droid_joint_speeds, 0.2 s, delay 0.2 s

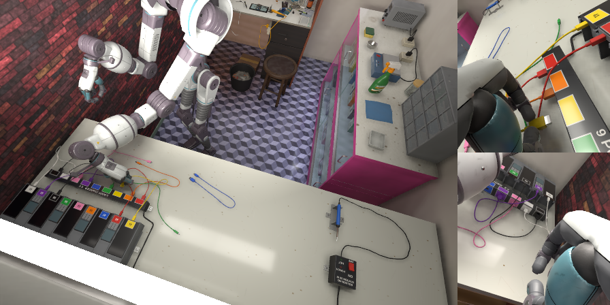R joints 25 5 -17 128 11 -107 5, 548 -53 199, 0 -1 -100, 94 34 0, 2, tips 24 42 133, 27 75 135, 9 54 93. L joints 44 -7 14 70 -56 -115 102, 699 353 34, 2 7 -100, 60 -80 -5, 1, tips 24 -43 133, 27 -73 136, 9 -56 79. Torso joints 568. Base. Camera 647 985 1102, -37 -34 -86, -73 68 5

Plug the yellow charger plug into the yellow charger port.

[0.00, 0.00, 0.00, -0.01, 0.00, 0.00, 0.00, 0.99, 0.000, 0.000, 0.000, 0.000, 0.000, 0.000, 0.000, 0.000, 0.000, -0.01, 0.03, -0.05, -0.03, 0.07, 0.00, 0.05, 1.00, 0.000, 0.000, 0.000, 0.000, 0.000, 0.000, 0.000, 0.000, 0.000, 0.001, 0.000, 0.000, 0.00]
